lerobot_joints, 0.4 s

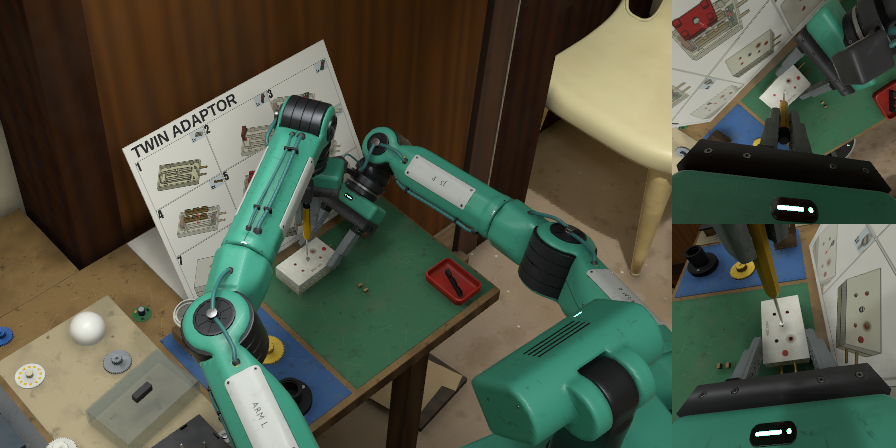R joints 75 7 -70 29 -61 88 -94, 759 -22 30, -27 74 -62, 94 35 0, 57. L joints 89 3 -75 48 79 -100 9, 750 6 142, 1 0 -100, -59 -81 0, 13. Torso joints 531. Camera -382 518 1493, 60 -30 -74, -43 -90 2
{"right_j1.pos": 75.5, "right_j2.pos": 7.5, "right_j3.pos": -69.9, "right_j4.pos": 29.1, "right_j5.pos": -60.9, "right_j6.pos": 87.7, "right_j7.pos": -93.6, "right_grip.pos": 52, "left_j1.pos": 89.2, "left_j2.pos": 2.7, "left_j3.pos": -74.9, "left_j4.pos": 48.5, "left_j5.pos": 79.1, "left_j6.pos": -100.1, "left_j7.pos": 8.8, "left_grip.pos": 12, "t1.pos": 531.2}

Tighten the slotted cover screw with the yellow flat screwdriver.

{"right_j1.pos": 75.4, "right_j2.pos": 7.3, "right_j3.pos": -69.9, "right_j4.pos": 28.7, "right_j5.pos": -60.9, "right_j6.pos": 87.8, "right_j7.pos": -93.9, "right_grip.pos": 43, "left_j1.pos": 89.1, "left_j2.pos": 2.3, "left_j3.pos": -75.1, "left_j4.pos": 48.1, "left_j5.pos": 78.8, "left_j6.pos": -100.2, "left_j7.pos": 8.8, "left_grip.pos": 0, "t1.pos": 531.0}
